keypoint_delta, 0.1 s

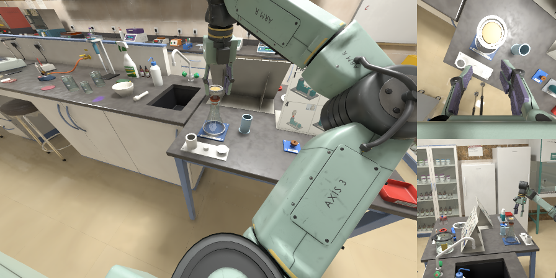R 30 197 469, 0 99 16, 98 -4 20, 57. Base. Camera 447, 0 68 73, 100 0 0

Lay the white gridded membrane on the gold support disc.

R510525464493501481497501506 B500500500
